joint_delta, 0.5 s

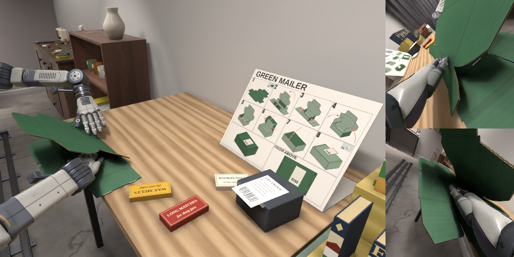R joints 24 44 -61 104 90 -35 -51, 390 -40 757, -3 37 -93, 24 91 35, 29, tips 56 104 74, 27 144 97, 4 153 102, -18 145 97, -40 122 86. L joints 18 54 -31 100 94 -68 -67, 440 240 808, 2 -11 -99, -9 99 -11, 28, tips 54 -106 72, 27 -144 96, 5 -154 102, -17 -142 101, -40 -121 88. Torso joints 702. Base. Camera 433 -816 1293, 37 82 -44, 91 -41 0

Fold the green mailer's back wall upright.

R514495488489475484543498t500499501i500500500m496497503r498490508l499501498 L500499489503472505498500t501504506i501507508m500500500r499497496l499498497 T499 B500500500
